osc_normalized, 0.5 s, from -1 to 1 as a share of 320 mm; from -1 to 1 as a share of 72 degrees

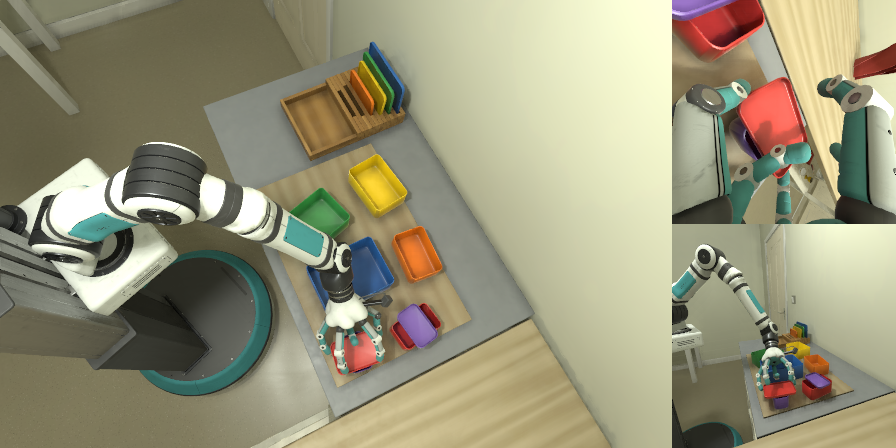R 320 -548 81, -33 -66 -67, -94 24 23, 125, tips 0 -71 147, 68 -22 147, 42 58 147, -41 54 146, 17 6 113. Base. Camera 227 -546 1104, 26 23 -94, 71 -71 2

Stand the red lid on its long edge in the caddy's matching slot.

[0.086, 0.089, 0.178, -0.023, 0.015, 0.117, -0.39, 0.000, 0.000, 0.000, 0.000, 0.000, 0.000, 0.000, 0.000, 0.000, 0.000, 0.000, 0.000, 0.000, 0.000, 0.000, 0.000, 0.000, 0.000]
